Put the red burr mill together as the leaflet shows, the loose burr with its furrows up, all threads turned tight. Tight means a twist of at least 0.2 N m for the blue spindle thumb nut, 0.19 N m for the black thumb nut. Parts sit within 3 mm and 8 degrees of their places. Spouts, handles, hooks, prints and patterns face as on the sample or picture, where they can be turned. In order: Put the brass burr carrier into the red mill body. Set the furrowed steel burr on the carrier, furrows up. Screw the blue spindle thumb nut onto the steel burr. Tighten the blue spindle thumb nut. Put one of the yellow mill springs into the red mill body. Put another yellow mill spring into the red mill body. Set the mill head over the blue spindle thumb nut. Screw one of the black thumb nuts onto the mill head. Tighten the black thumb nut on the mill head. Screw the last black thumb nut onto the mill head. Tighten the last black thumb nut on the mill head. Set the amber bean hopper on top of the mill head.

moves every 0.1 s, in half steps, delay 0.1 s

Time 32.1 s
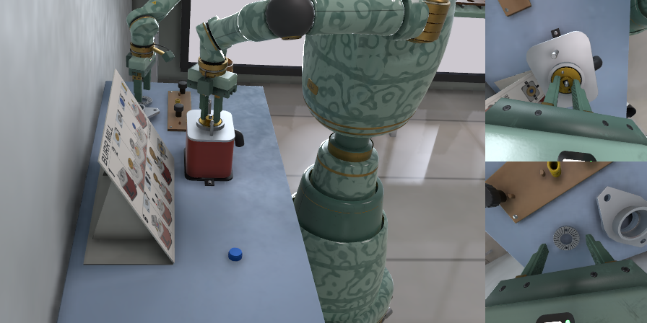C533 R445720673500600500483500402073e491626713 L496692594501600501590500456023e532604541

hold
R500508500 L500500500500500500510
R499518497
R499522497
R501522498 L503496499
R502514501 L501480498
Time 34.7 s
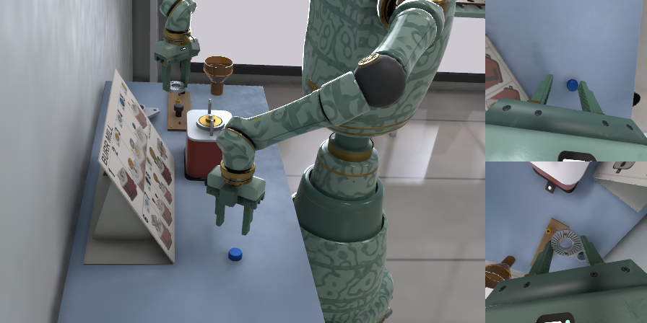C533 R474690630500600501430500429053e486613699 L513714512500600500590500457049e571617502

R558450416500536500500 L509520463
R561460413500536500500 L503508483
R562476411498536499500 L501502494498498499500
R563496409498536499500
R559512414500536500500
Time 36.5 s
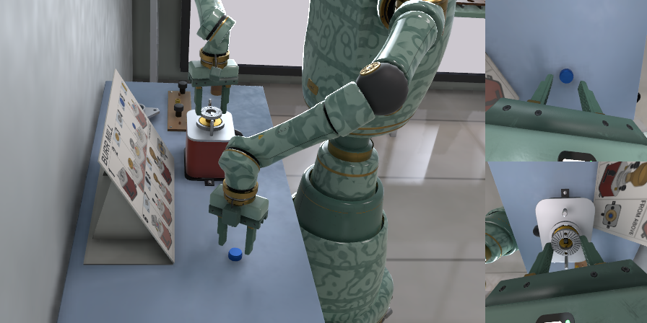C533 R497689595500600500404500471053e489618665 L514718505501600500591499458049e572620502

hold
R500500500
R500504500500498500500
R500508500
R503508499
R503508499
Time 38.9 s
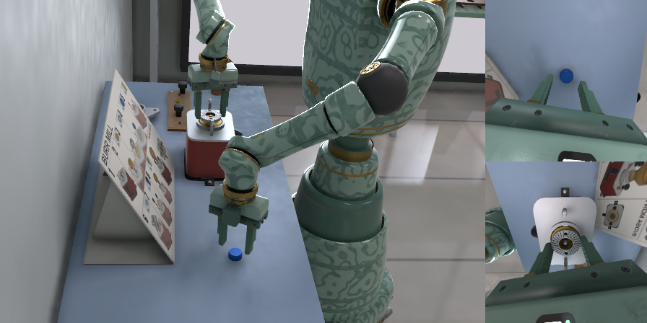C533 R496692595500600500405500470053e489619665 L514718505501600500591499458049e572620502

R503500499
R504500498
R504500500
hold
R502500504
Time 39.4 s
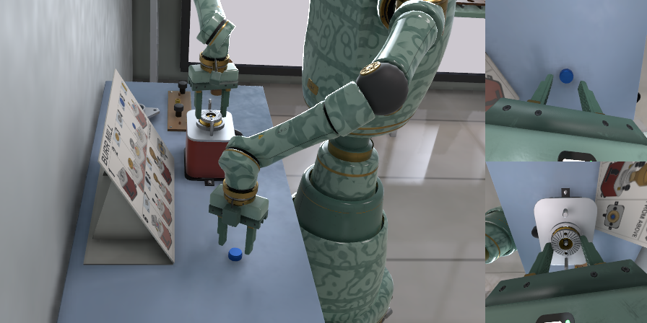C533 R497692595500600500405500470053e489619665 L514718505501600500591499458049e572620502

R502500504
R501500503
R498500503
hold
R497498501
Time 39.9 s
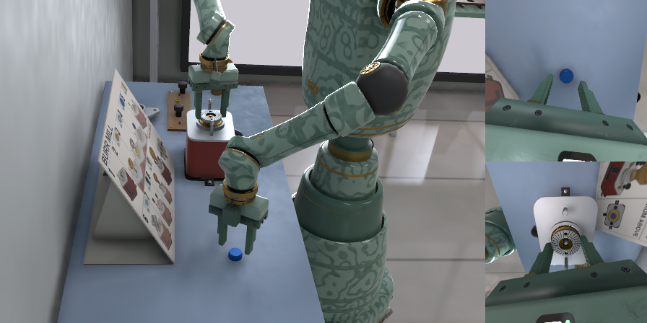C533 R497692595500600500405500470053e489619665 L514718505501600500591499458049e572620502

R500498500
R503500499
R503504499
R502508501
R500508500
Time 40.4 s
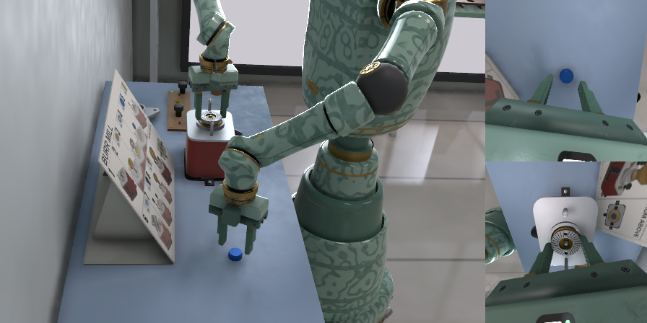C533 R497693595500600500405500470053e489619665 L514718505501600500591499458049e572620502

R500508500
R502506501
hold
hold
hold
R500498500
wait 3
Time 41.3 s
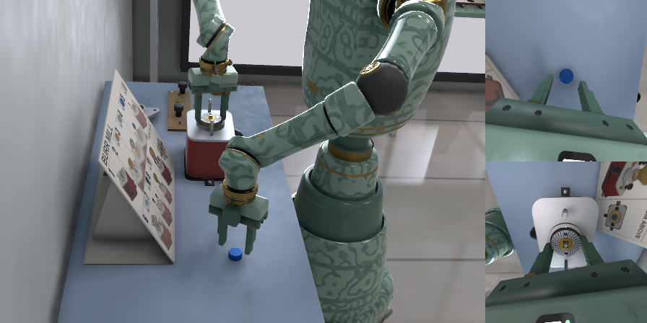C533 R497694595500600500405500470053e489620665 L514718505501600500591499458049e572620502

R502498501500500500510 L502500501
R502500501 L502510501
L502520501502500501500
L502526501
R500496500 L502524501
R501476503 L502516501
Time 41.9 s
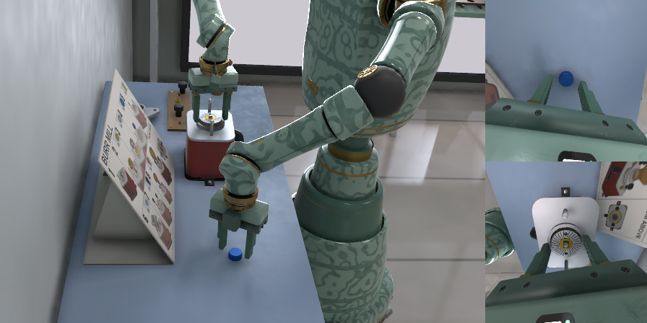C533 R497694595500600500405500470063e489620665 L514721505500600500591500458049e572622503

R499454506 L500508500500500500472
R493440524
R484442544500498500470
R476462570500498500500
R467486588500498500500 L500496500
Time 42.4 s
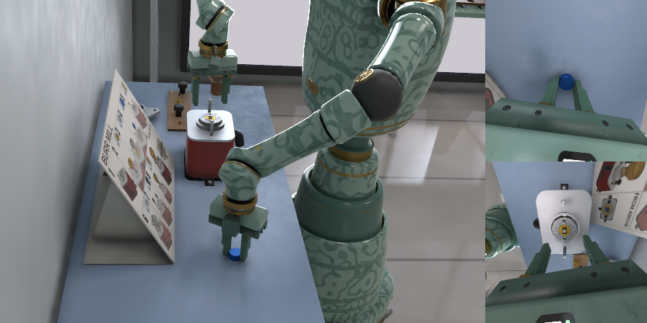C533 R495683600500600500405500469057e487613670 L514724505500600501591500458028e571624504

R463512595 L500486500
R464530593500498500500 L500474504
R467542588 L497456517
R469550584 L494444534
R470554583502498501500 L487442560
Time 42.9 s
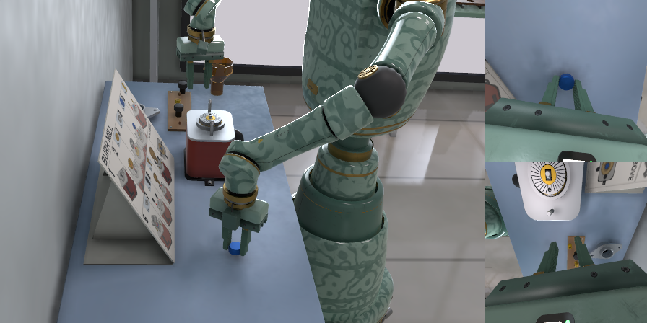C533 R487686623500600499405500468033e485613694 L514719507500600501591500458028e572621502

R469554584 L481446580
R469554584500498500500 L480450591500500500500e470466510
R468554583 L480450593e466466514
R469554582 L480450593e460468520
R469552582502498501500 L480450593
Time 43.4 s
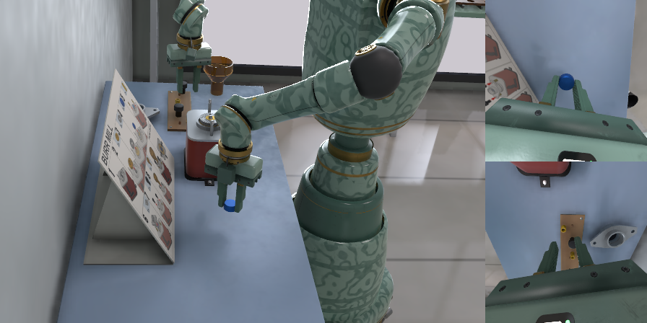C533 R478702647500600500406500466033e491619715 L509703529500600500591500458028e565611505

R471550578 L480450591
R473546570 L479450592
R480534551500500500500 L480450593
R490520531 L480450593
R495508516 L480450591
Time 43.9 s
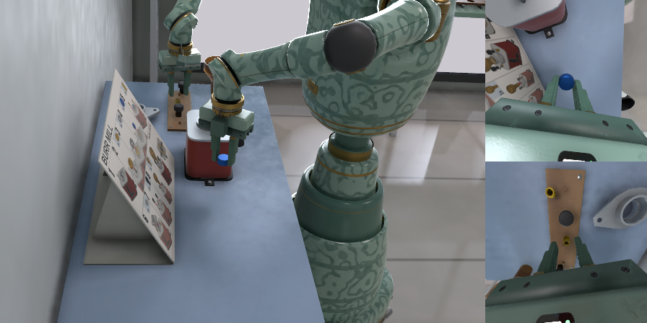C533 R472713664500600500406500465033e495622722 L505692551500600500591500458028e555604511

L480454591
L479460595
L479470600
L479486602
L479498600
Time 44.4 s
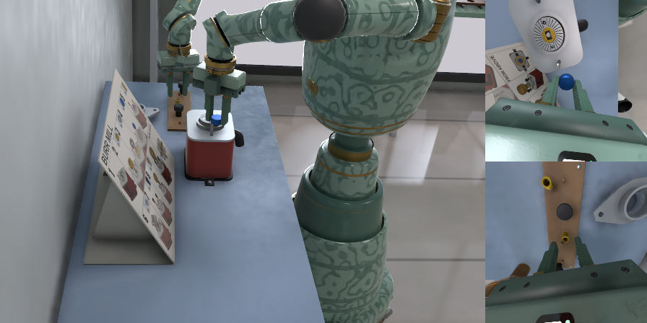C533 R471715666500600500406500465033e496623723 L500681576501600500591499458028e542597526

L482516578
L489530552
L497528524
L500518507
L501508498
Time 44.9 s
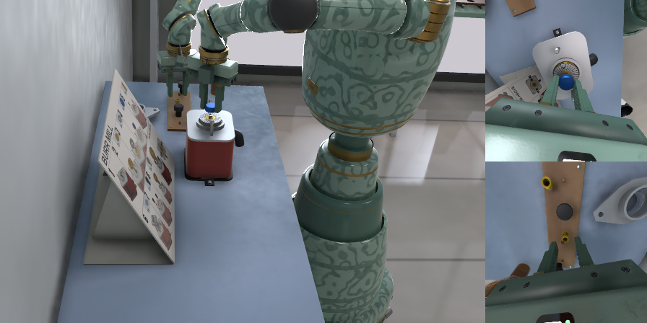C533 R471715666500600500406500465033e495623723 L496685594501600500591499458028e533600540

hold
hold
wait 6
L502502501
L502504501
L502506501
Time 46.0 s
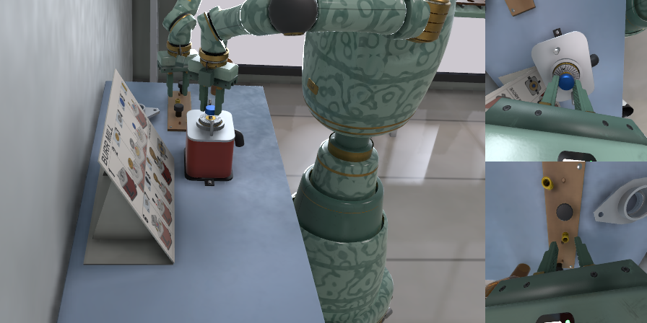C533 R471715666500600500406500465033e496623723 L496687594500600500591500458028e533601540

L500506500
L499506497
hold
L501502498
L502502501
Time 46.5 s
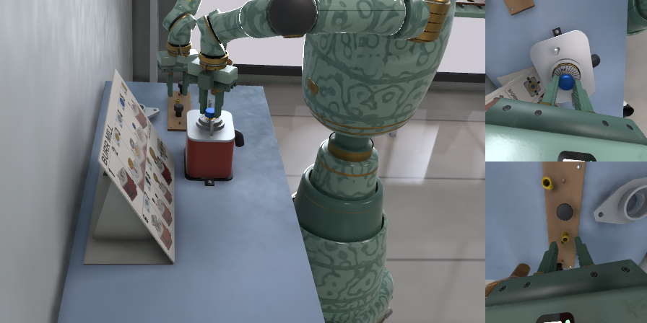C533 R471715666500600500406500465033e496623723 L496688594500600500591500458028e533602540

L502504501500500500504
L502504501
hold
hold
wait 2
L502502501500548500500
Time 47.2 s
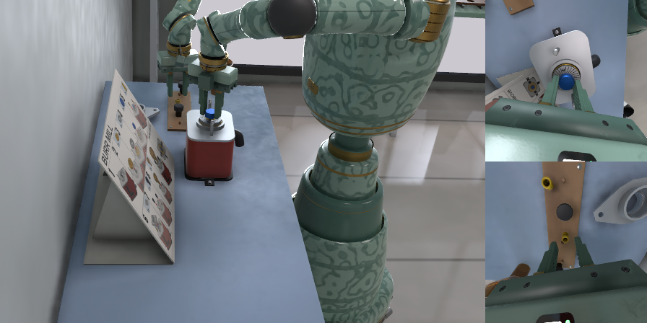C533 R471715666500600500406500465033e496623723 L496689594500600500591500458028e533603540

L502500501502598501500
L502500501502620501500
L503498502502620501500
L503498502502620501500
L504498500502622501500
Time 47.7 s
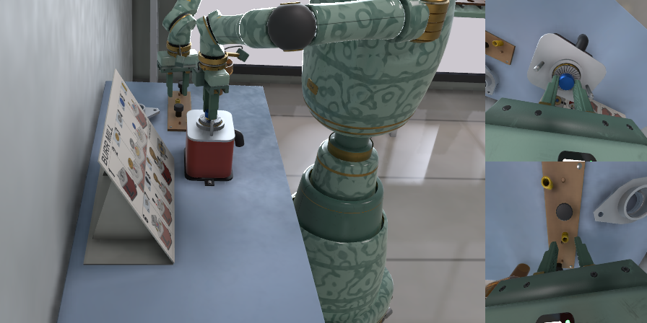C533 R471715666500600500406500465033e496623723 L496689594500600500526500404028e534608538

L504498500502622501500
L506498499500622500500
L506498499501620498500
L505498496501620498500
L505498496500622500500
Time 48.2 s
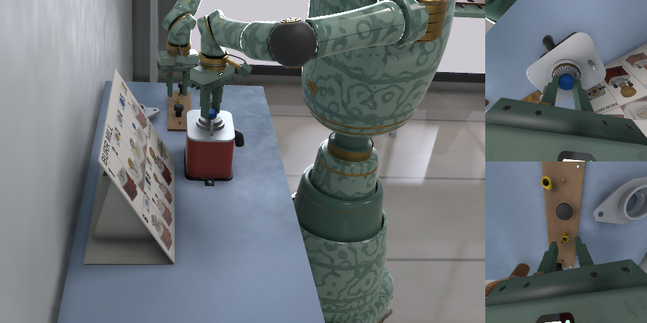C533 R471715666500600500406500465033e496623724 L496689595500600500427500432028e535616536

L503498495500622500500
L503498495500622500500
L501498494500622500500
L501498494499622502500
L501498494499620502500
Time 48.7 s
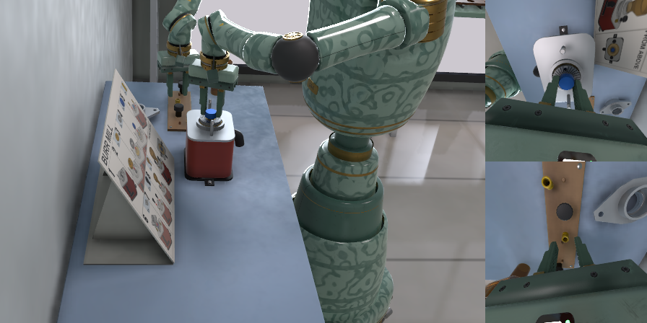C533 R471715666500600500406500465033e496623723 L497689595500600501406500534028e537623535

L500498493499620502500
L500498493499622502500
L499498494499622502500
L497498493501620503500
L497498493502620501500
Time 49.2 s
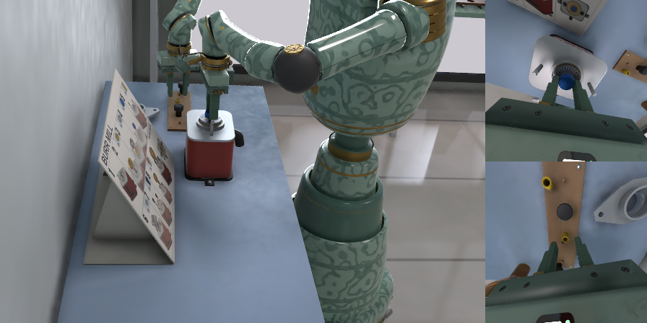C533 R471715666500600500406500465033e495623723 L497689595500600500497500600028e539630535

L496498495502622501500
L498498496502622501500
L497498498502620501500
L497498498502620501500e510530504
L497498498502612501510
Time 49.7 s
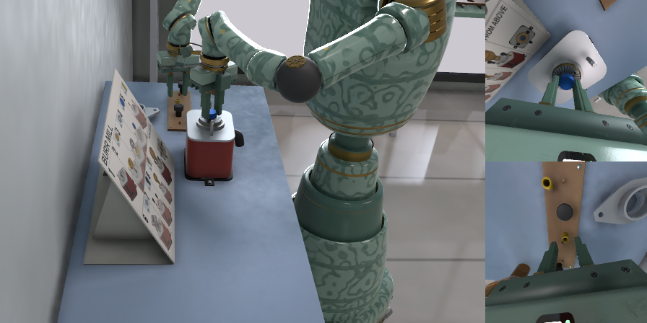C533 R471715666500600500406500465033e495623723 L497689594500600500587500549028e540636536

L498498499502574501509
L500498500500520500500
L502500501500454500500
L502500501500404500500
L502498501500382500500
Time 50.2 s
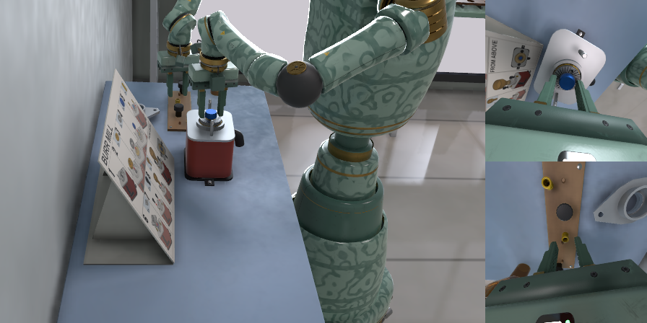C533 R471715666500600500406500465033e495623723 L496689594500600500591500541037e541637536

L502498501500378500500
L500498500500376500500
L500500500500376500500
L500498500500376500500
L502498501500378500500
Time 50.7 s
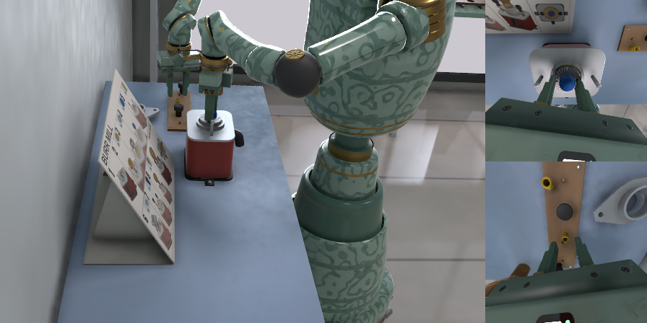C533 R471715666500600500406500465033e495623723 L496689594500600500504500600037e539631535

L502498501500378500500
L502500501500376500500
L502500501500376500500
L502498501501376498500
L500498500501378498500
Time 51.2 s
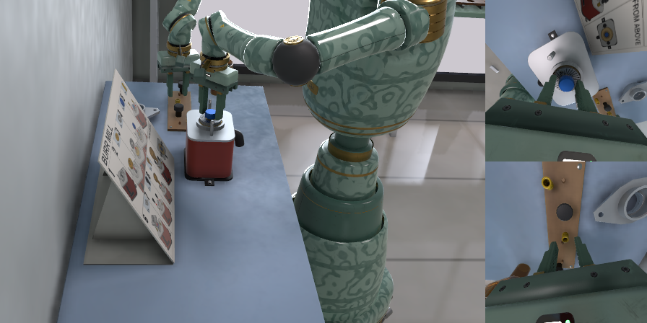C533 R471715666500600500406500465033e495623723 L496689594500600500407500537037e537623535

L500498500498376499500
L502498501498376499500
L502498501500378500500
L502500501500378500500
L500500500500376500500
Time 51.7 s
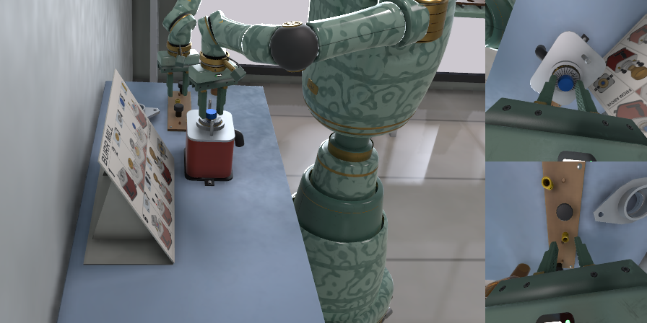C533 R471715666500600500406500465033e495623723 L496689594500600500419500441037e535617535

L500498500500376500500
L503498499501376498500
L502498501501378498500
L500500500500378500500
L502500501498376499500
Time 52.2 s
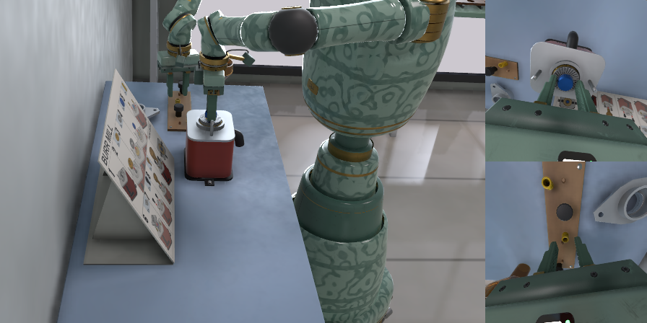C533 R471715666500600500406500465033e495623723 L496689594500600500518500402037e534610537

L502498501498376499500
L500498500500378500500
L502498501500386500500
L503498499500426500500
L500498500500472500500
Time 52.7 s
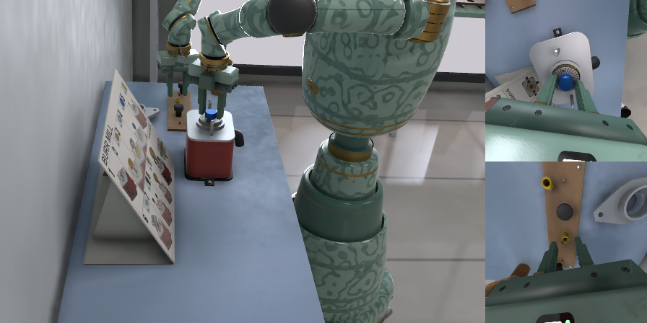C533 R471715666500600500406500465033e495623723 L496689594500600500595500468037e533602541

hold
hold
L502500501500550500485
L502500501500600500500
L501500498502622501500
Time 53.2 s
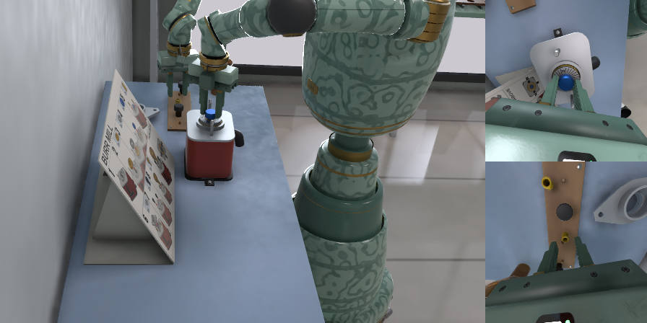C533 R471715666500600500406500465033e495623723 L496689594500600500588500452028e533602541

L501500498502624501500
L501500498502624501500
L501500498502622501500
L501500498502622501500
L501500498502624501500
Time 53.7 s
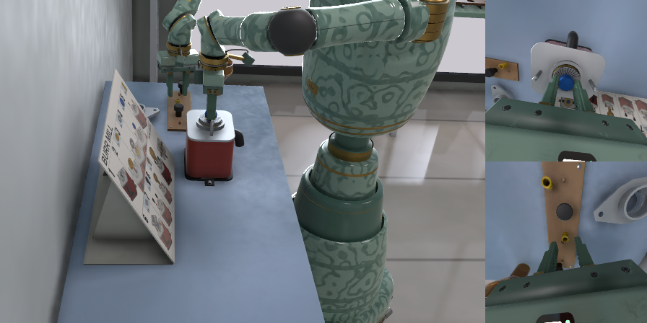C533 R471715666500600500406500465033e496623724 L496689594501600500495500400028e534610537

L501500498502624501500
L501500498502622501500
L501500498502622501500
L502500497502624501500
L502500497500624500500
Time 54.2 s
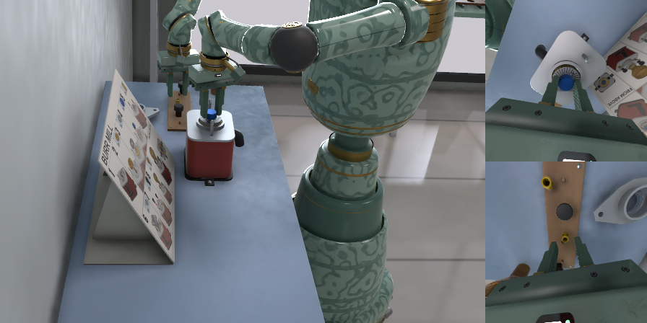C533 R471715666500600500406500465033e496623723 L496689594500600500404500472028e536619535

L502500497500624500500
L500500496500624500500
L500500496500622500500
L500500496500622500500
L500500496500624500500
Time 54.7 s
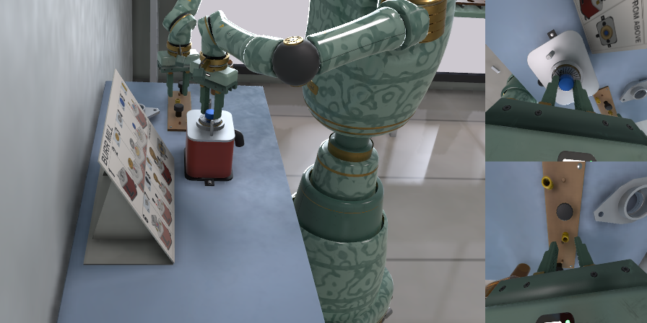C533 R471715666500600500406500465033e496623723 L496689595500600500425500566028e537624535

L499500497499624502500
L499500497499622502500
L499500497500622500500
L500500496500624500500
L500500496502624501500e511532502
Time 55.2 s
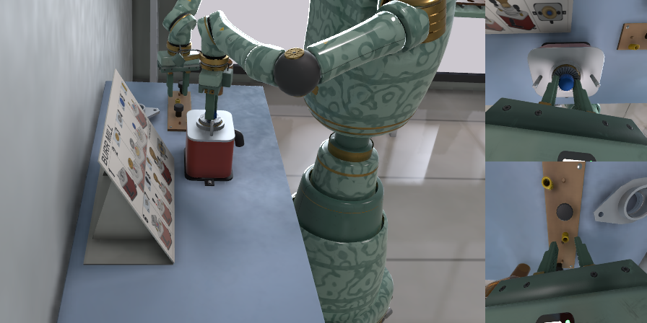C533 R471715666500600500406500465033e495623723 L496689594500600500527500596028e539630535

L499500497502624501500
L499500497502622501500
L499500497502614501510
L499500497500574500509
L501500498500520500500
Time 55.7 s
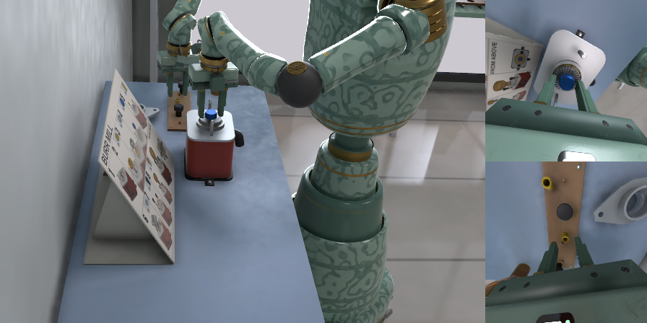C533 R471715666500600500406500465033e495623723 L496689594500600500597500523038e541637536

L502500501500456500500
L502498501500406500500
L502498501500380500500
L502500501500376500500
L500498500500376500500
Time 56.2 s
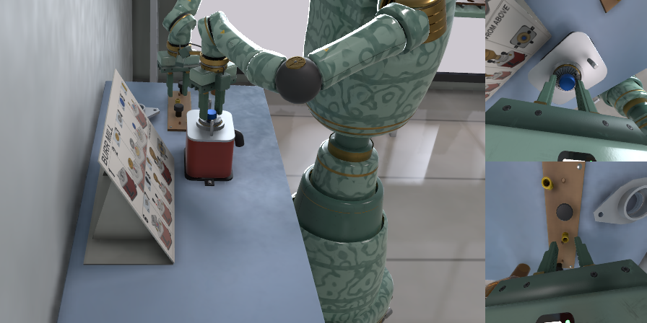C533 R471715666500600500406500465033e495623723 L496689594500600500565500576037e540635536

L500498500500376500500
L502498501500376500500
L502500501500378500500
L502500501500378500500
L500498500500376500500
